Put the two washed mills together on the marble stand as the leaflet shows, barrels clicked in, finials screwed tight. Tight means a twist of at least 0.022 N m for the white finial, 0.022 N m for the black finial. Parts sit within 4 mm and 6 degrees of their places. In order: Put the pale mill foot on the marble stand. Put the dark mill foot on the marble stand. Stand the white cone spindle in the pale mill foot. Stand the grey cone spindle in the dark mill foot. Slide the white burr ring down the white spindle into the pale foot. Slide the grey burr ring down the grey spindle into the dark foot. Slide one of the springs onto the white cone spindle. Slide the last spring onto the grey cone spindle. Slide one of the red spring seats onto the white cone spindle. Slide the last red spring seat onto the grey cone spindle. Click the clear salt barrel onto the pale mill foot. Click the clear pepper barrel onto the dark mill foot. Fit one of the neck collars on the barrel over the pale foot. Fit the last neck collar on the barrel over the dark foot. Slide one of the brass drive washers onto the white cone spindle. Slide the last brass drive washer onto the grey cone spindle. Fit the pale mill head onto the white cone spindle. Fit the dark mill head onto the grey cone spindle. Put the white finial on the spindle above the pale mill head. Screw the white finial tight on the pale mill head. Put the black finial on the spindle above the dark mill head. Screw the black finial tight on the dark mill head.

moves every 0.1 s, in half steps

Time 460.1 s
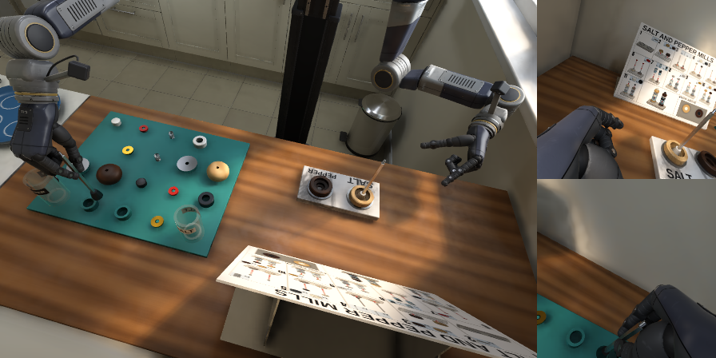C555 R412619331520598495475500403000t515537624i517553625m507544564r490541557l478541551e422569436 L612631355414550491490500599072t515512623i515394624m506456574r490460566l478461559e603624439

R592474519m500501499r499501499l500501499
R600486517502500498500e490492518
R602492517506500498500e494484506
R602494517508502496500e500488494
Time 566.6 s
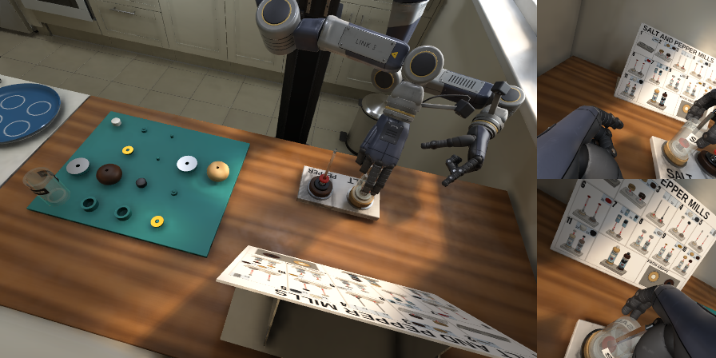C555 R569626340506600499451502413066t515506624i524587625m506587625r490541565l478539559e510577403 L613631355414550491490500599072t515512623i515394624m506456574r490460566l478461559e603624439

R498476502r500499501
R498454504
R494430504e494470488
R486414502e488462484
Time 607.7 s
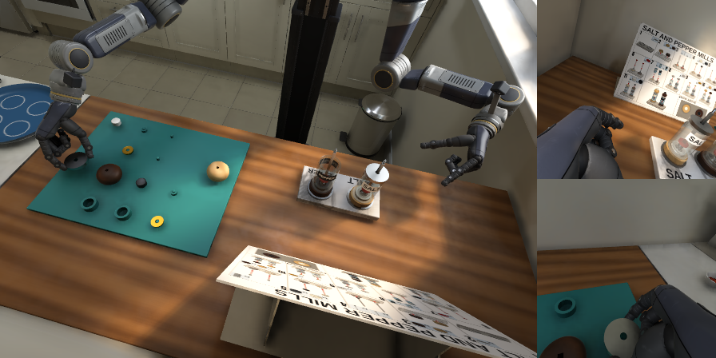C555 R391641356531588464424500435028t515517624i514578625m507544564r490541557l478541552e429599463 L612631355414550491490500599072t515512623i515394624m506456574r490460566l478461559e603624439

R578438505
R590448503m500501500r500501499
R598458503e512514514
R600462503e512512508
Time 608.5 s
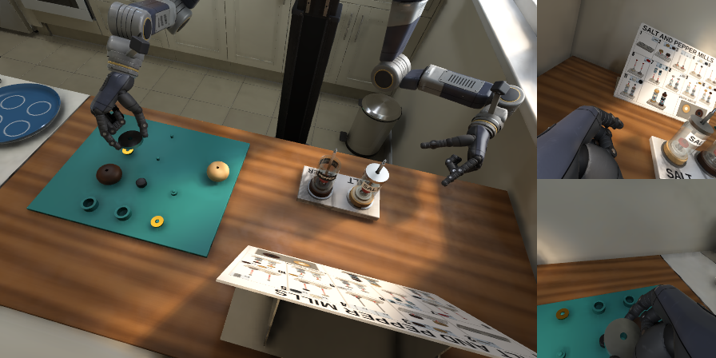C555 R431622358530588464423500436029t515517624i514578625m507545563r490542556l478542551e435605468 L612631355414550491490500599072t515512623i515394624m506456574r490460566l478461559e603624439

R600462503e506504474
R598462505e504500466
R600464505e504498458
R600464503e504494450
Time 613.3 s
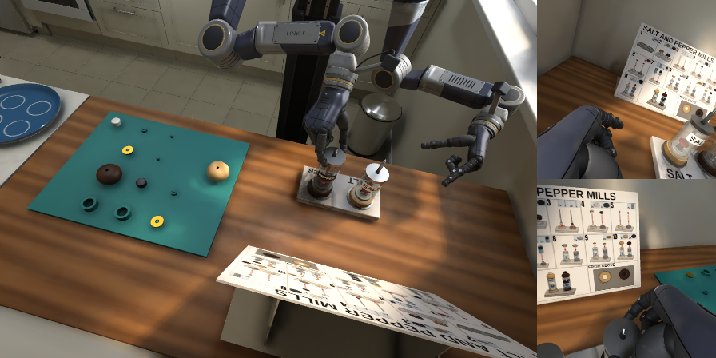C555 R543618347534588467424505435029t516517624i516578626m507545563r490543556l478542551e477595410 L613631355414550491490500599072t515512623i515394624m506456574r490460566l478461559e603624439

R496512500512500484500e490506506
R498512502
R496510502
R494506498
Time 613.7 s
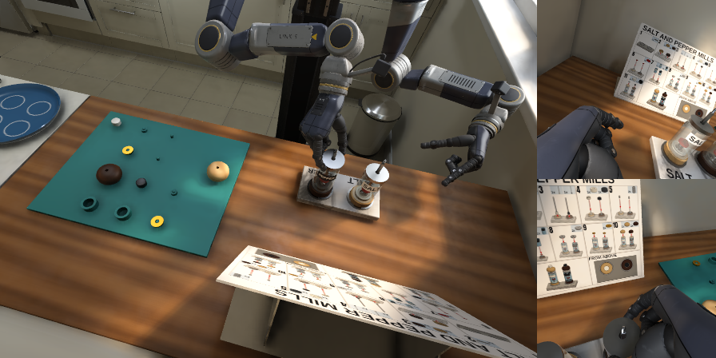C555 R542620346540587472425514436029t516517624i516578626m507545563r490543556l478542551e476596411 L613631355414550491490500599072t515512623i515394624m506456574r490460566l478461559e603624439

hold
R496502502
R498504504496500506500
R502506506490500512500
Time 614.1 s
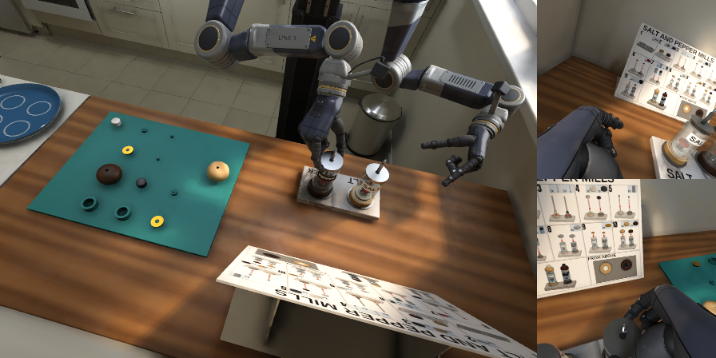C555 R542621346539588471424512436029t516517624i516577626m507545563r490543556l478542551e476597411 L613631355414550491490500599072t515512623i515394624m506456574r490460566l478461559e603624439

R506506506488500514500
R506504506488500512500
R502502506492500508500
hold
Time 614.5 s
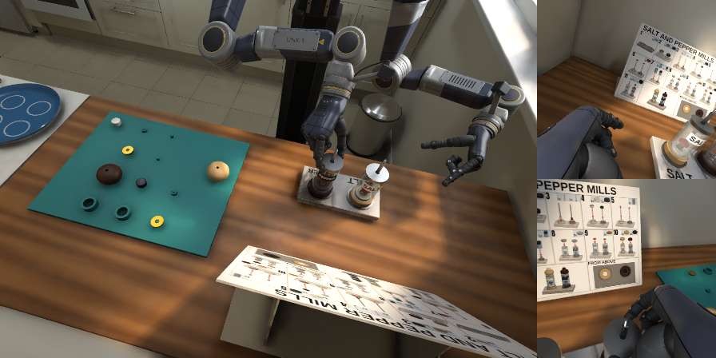C555 R543622346531588464424500435029t516517624i516578626m507545563r490543556l478542551e477597411 L613631355414550491490500599072t515512623i515394624m506456574r490460566l478461559e603624439

hold
Rt501513498i500486498
Rt500504500i500495500
Rt500499500i500501500
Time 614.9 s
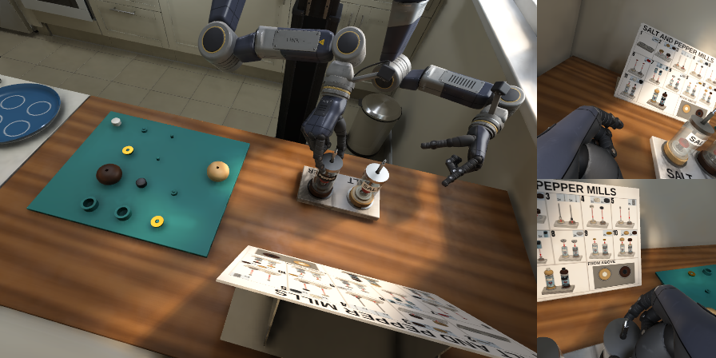C555 R543622346531588464424500435030t516517624i515578626m507545563r490543556l478542551e477597411 L613631355414550491490500599072t515512623i515394624m506456574r490460566l478461559e603624439

Rt500498500i501502500
Rt500497500i500503500
Rt500496500i500504500
Rt500493500i500505500m500499505r500500503l501498502
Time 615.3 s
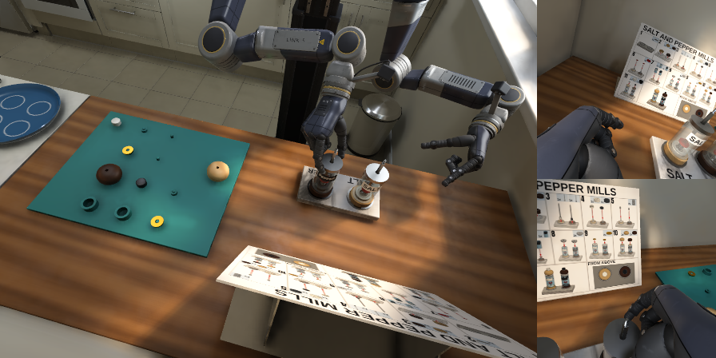C555 R543622347531588464424500435035t515513625i515582626m507545563r490543556l478542551e477597411 L613631355414550491490500599072t515512623i515394624m506456574r490460566l478461559e603624439

Rt500495500m500499506r500499504l500499503
Rm500500506r500498507l500498506
Rm500500506r500499504
Rm500499505r500501503l500500503
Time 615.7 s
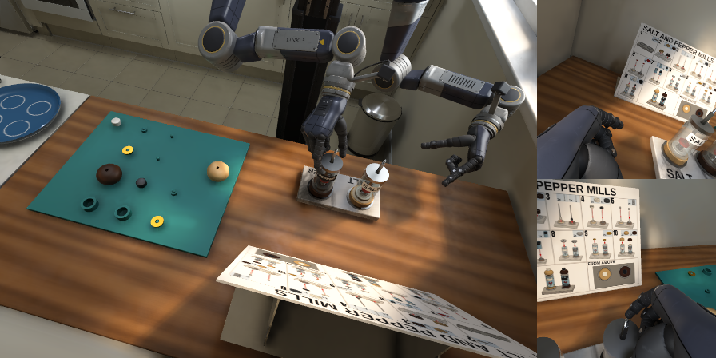C555 R543622347531588464424500435041t515508625i515585626m507544571r490541562l478539557e477597411 L613631355414550491490500599072t515512623i515394624m506456574r490460566l478461559e603624439

Rr500500502l501500502
Rr500500502
hold
Rr500499501l500500501
R500496502r500499501
R498478502r500499501
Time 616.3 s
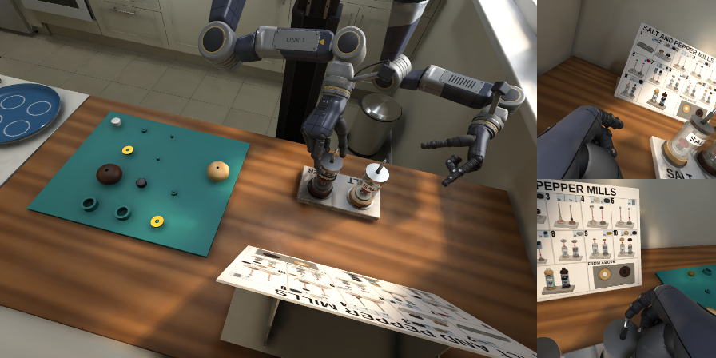C555 R543622346531588464424500435041t515508624i515585626m507543574r490541565l479539559e477597411 L613631355414550491490500599072t515512623i515394624m506456574r490460566l478461559e603624439

R494458502
R480440498
R460434494t500504500i500497500e476474486
R434454486t500511500i500489500e454484498
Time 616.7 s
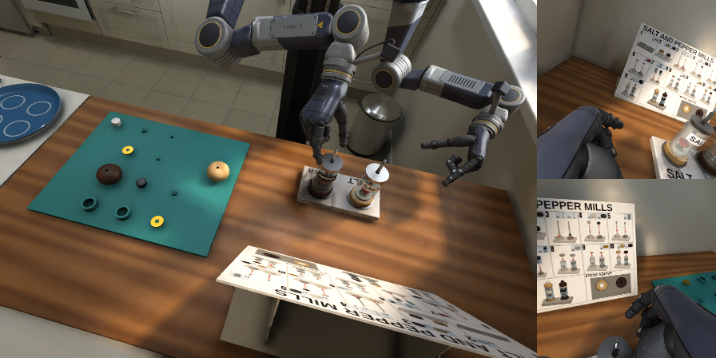C555 R538611345531588464424500435040t515509625i515585626m507543574r490540566l478539559e475593408 L613631355414550491490500599072t515512623i515394624m506456574r490460566l478461559e603624439

R412486479500502500500t500511500i500489500e440500516
R404512479500506500500t500503500i500498500
R404524479500508500500t500509499i500492499m500500498r500500498l501500498
R406530479500508500500t500502500i500498500m500500501r500500501l501500500
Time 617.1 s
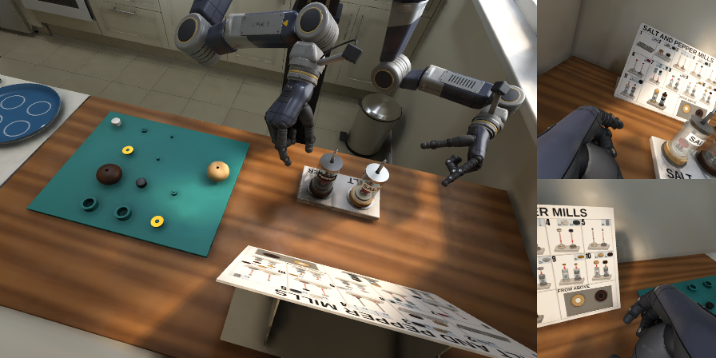C555 R519611340530588463422500438025t515519624i515575626m507543573r490540565l479539559e463595414 L613631355414550491490500599072t515512623i515394624m506456574r490460566l478461559e603624439

R406530479500508500500t500504499i500492499m499500500r500501500e452514538
R406530479500508500500t500498500i500501500m500500501r500500501l500500501e454510536
R404530477500508500500e462512536
R404530479500510500500e468512536
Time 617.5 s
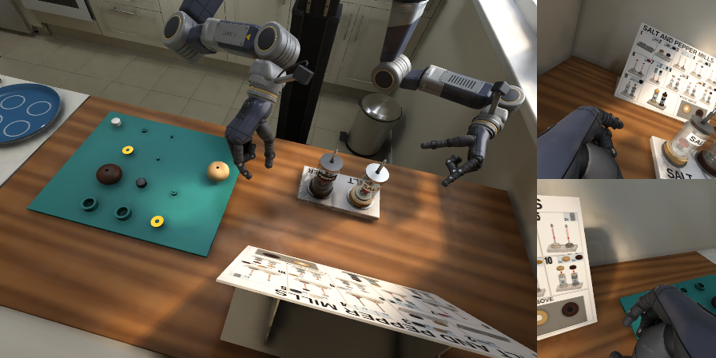C555 R498618335527588462418501443021t515521624i515572625m506543574r490540566l479539559e453598422 L613631355414550491490500599072t515512623i515394624m506456574r490460566l478461559e603624439

R404530479498510500500e470508532
R406530479498508500500e474504528
R406530479500508500500e478502524
R406528477500510500500e482500520
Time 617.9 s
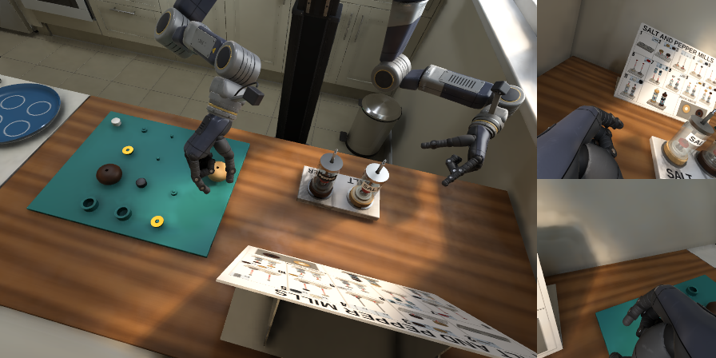C555 R477625329525588460414501448022t515520624i515573625m507543574r490540566l479539559e447599429 L613631355414550491490500599072t515512623i515394624m506456574r490460566l478461559e603624439

R406530477500510500500e484500516
R406530479500508502500e484496512
R406530479498506502500e486494510
R412534479498504500500e488494506
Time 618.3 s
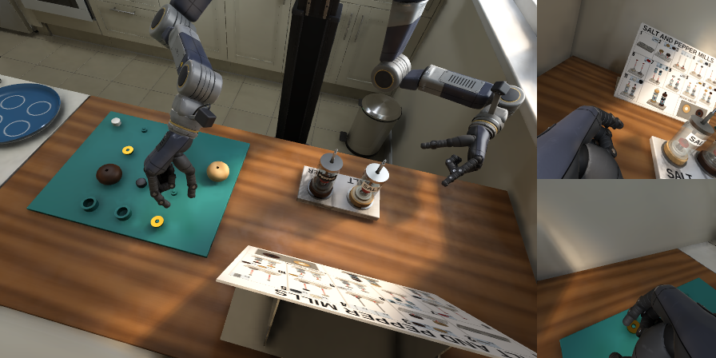C555 R457632324522588459412500453022t515520624i515573625m507543574r490540566l479539559e443599432 L613631355414550491490500599072t515512623i515394624m506456574r490460566l478461559e603624439

R422540483
R446542490
R468538494
R486524498
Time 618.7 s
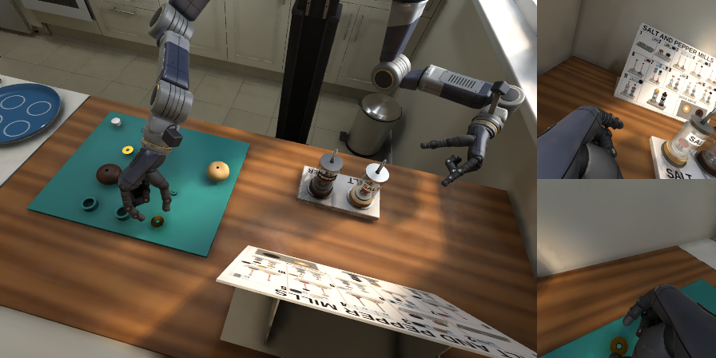C555 R444641321522588458411501454023t515520624i515573625m507543574r490540566l479539559e443599433 L612631355414550491490500599072t515512623i515394624m506456574r490460566l478461559e603624439

hold
hold
hold
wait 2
R502498502
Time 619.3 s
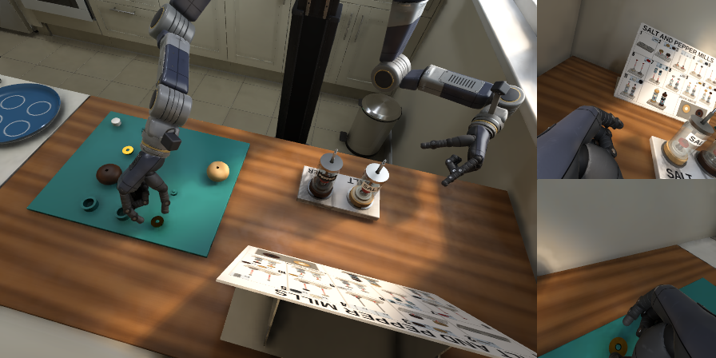C555 R444642321522588458411500454023t515520624i515573625m507543574r490540566l479539559e443599433 L613631355414550491490500599072t515512623i515394624m506456574r490460566l478461559e603624439

hold
R502498502
hold
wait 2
R502514500
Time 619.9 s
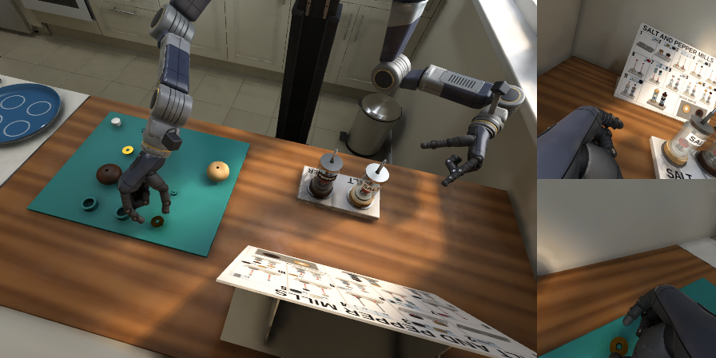C555 R444643320522588458411500454023t515520624i515573625m507543574r490540566l479539559e443599433 L613631355414550491490500599072t515512623i515394624m506456574r490460566l478461559e603624439

R502530500
R502534502
R502530502
R500516502
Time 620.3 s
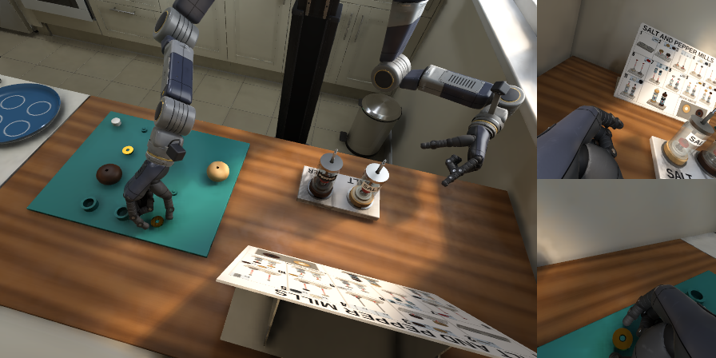C555 R445650320522588458411500454023t516520624i515573625m507543574r490540566l479539559e445601432 L613631355414550491490500599072t515512623i515394624m506456574r490460566l478461559e603624439

hold
Rt499500500
R500500502t499504500i499496500
Rt499510500
Ri500495500
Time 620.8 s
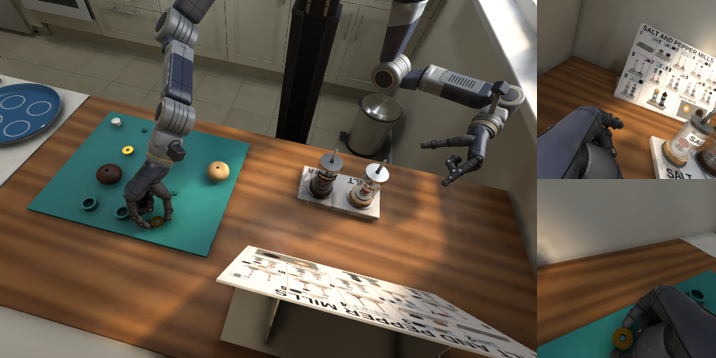C555 R445650320522588458411500454018t515524624i515570625m507543574r490540566l479539559e445601432 L613631355414550491490500599072t515512623i515394624m506456574r490460566l478461559e603624439

Rt500504500i501495500
Rt499503500i500495500
Rt500502499i500497499
Rt500507498i501494498m500500498r500500498l500500498
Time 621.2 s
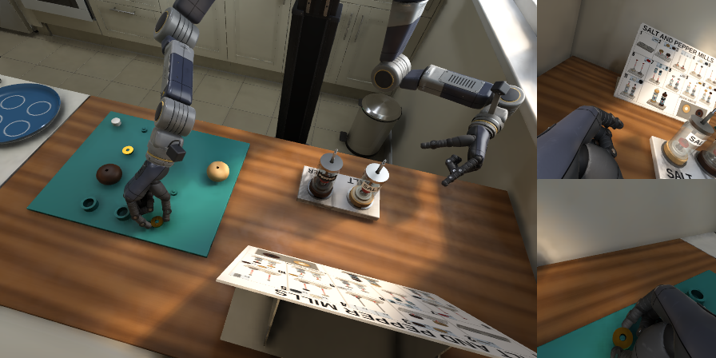C555 R445650320522588458411500454012t516527624i515567625m507543574r490540566l479539559e445601432 L613631355414550491490500599072t515512623i515394624m506456574r490460566l478461559e603624439

Rt500509498i501492498m500500497r500500497
Rt500507499i501494499m500500497r500500497l501500497
Rt500507498m500500497r500500497
Rt500507498i501493498m500500497r500500497l501501498
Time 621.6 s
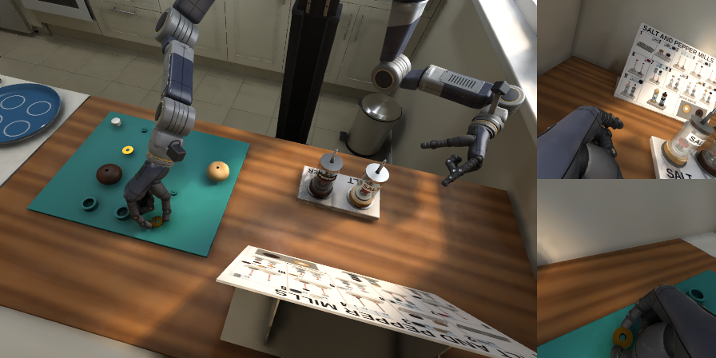C555 R445650320522588458411500454011t516529624i516567625m507543570r490540562l479539556e445601432 L613631355414550491490500599072t515512623i515394624m506456574r490460566l478461559e603624439

Ri500494498m500500497r500500497l500500498
Rt500503499i500497499m500500497l500500498
R500496502m500501498r499501499l500501498
R504478504t500503500l500501499e492490498
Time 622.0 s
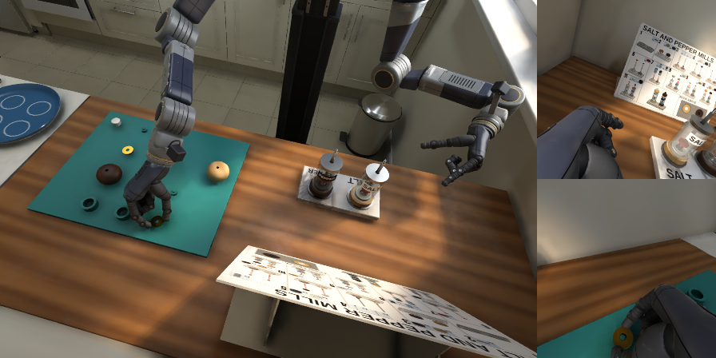C555 R445649320522588458411500454012t515528624i515567625m507544566r490540559l479540554e445601432 L613631355414550491490500599072t515512623i515394624m506456574r490460566l478461559e603624439

R512454506m500500501e488488498
R532438510e492492498
R556432516e498496494
R578438523r500501501l500500501e506498490
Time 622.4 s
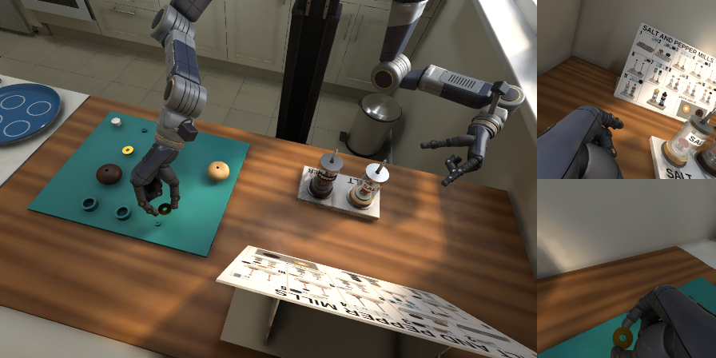C555 R453636323522588458411500454012t515528624i515567625m507544567r490541559l479541554e443600433 L613631355414550491490500599072t515512623i515394624m506456574r490460566l478461559e603624439

R592450525500498500500t500505499e512500488
R600458527500494500500i501495499r500501500e516502484
R600462527502492500500t501506498i501494499m500501499r500501499l501500499e518502482
R598462527502492500500t501507498m500501498r500501498e520498476
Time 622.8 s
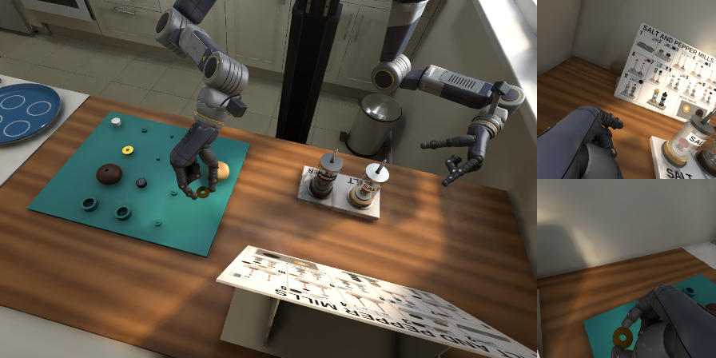C555 R475627328523588459413500451011t515529624i516567625m507544567r490542560l479541554e447600430 L613631355414550491490500599072t515512623i515394624m506456574r490460566l478461559e603624439

R598460527500490500500t501508498i500493498m500501498r500501497l500501498e522494474
R600462529500490500500m500500497e524494470
R600462529500492498500t501504499i500495499m500500499e530490466
R598462527500492500500t501502500i501497500m500500501r500500501e534488462
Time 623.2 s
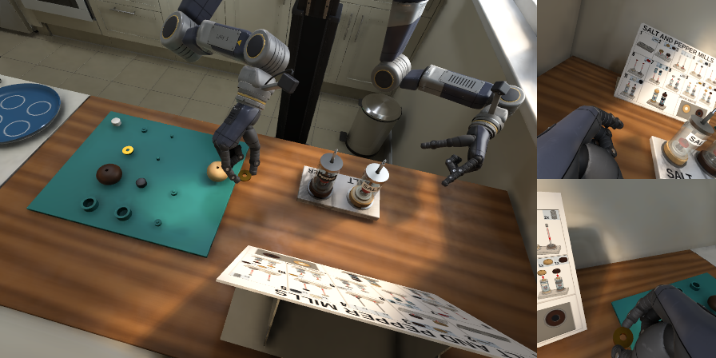C555 R497619334526588461416500445012t515529624i515567625m507545564r490543557l478542552e452599423 L613631355414550491490500599072t515512623i515394624m506456574r490460566l478461559e603624439

R598460527500490500500m500500502r500499502l501499501e538484460
R598462527500490500500m500499503l501499502e542482458
R596462527500492500500t500504499i500496499r500499502e548480458
R598462529500492498500e552478458
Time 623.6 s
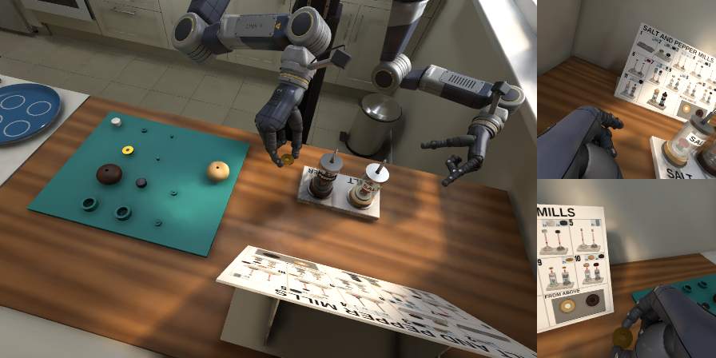C555 R519611340528588462420500440012t516528624i515567625m507544567r490541560l479541554e462595414 L613631355414550491490500599072t515512623i515394624m506456574r490460566l478461559e603624439

R598462527500492498500
R600466523500492500500
R600472519500492500500
R598486513e574472471
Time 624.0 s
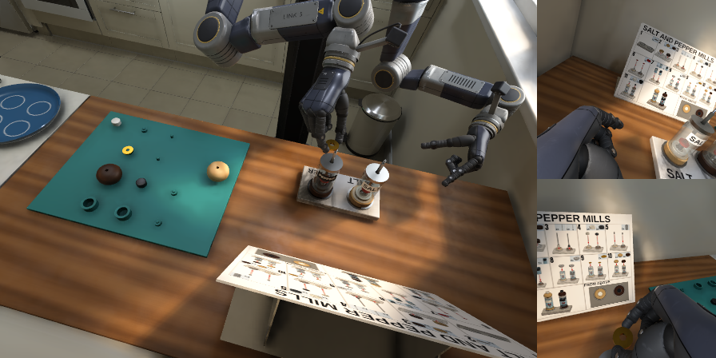C555 R541604344531588464424500435012t515529624i515567625m507543567r490541560l479541554e476590406 L613631355414550491490500599072t515512623i515394624m506456574r490460566l478461559e603624439

R592500505e572474479
R572508497
R548510494
R522506498
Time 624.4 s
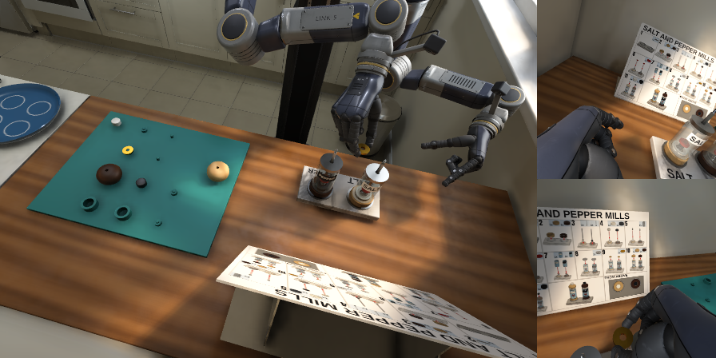C555 R555606343530588464424500435012t515529624i515567625m507543567r490541560l479541554e490586403 L613631355414550491490500599072t515512623i515394624m506456574r490460566l478461559e603624439

hold
R498498502
hold
hold
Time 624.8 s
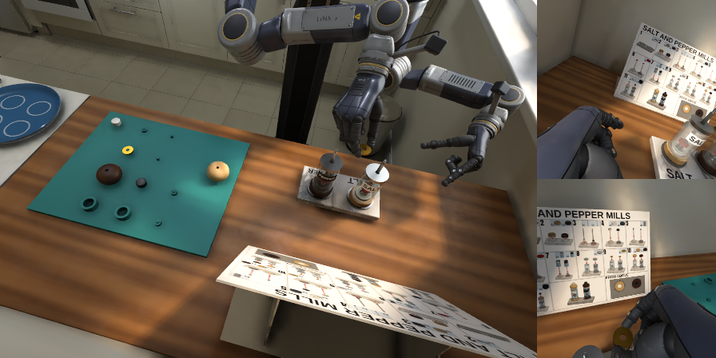C555 R555606343531588464424500435012t515529624i515567625m507543567r490541560l479541554e490586403 L613631355414550491490500599072t515512623i515394624m506456574r490460566l478461559e603624439

R514502498
R530504494
R542504492
R544504490
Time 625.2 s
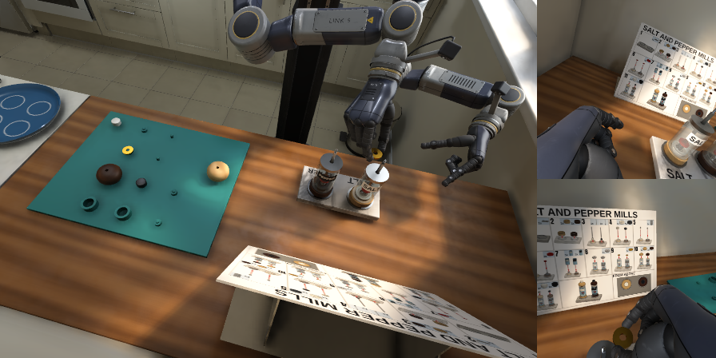C555 R561607342531588464424500435012t515529624i515567625m507543567r490541560l479541554e496584403 L613631355414550491490500599072t515512623i515394624m506456574r490460566l478461559e603624439

R538504492
R528504494
R512508498
R502514502e502500500
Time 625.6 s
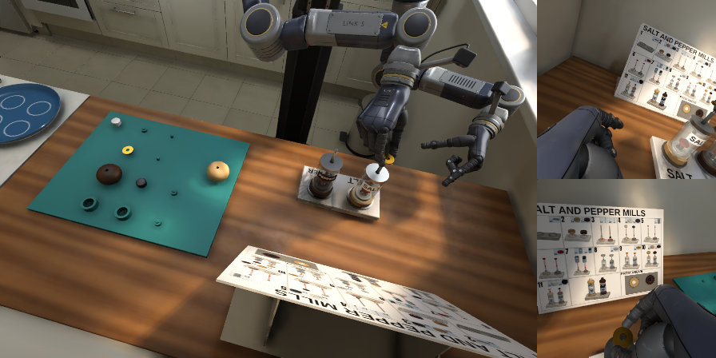C555 R568609340531588464424500435012t515529624i515567625m507543567r490541560l479541554e502582403 L613631355414550491490500599072t515512623i515394624m506456574r490460566l478461559e603624439

R498518504e498502500
R498520502
R498524502
R498526504
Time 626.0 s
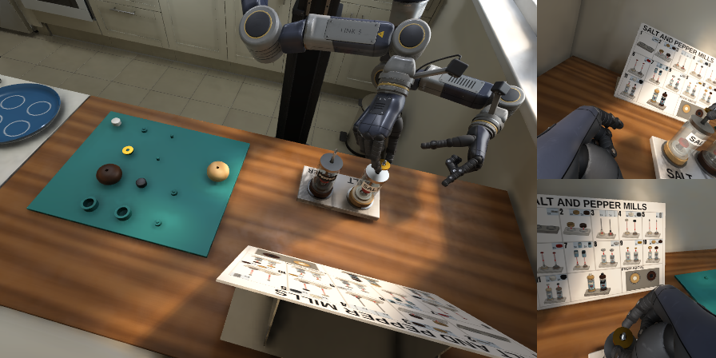C555 R568615340531588464424500435012t515529624i515567625m507543567r490541560l479541554e502584404 L613631355414550491490500599072t515512623i515394624m506456574r490460566l478461559e603624439

R498526504
R498526502
R500516502
Rt501503499
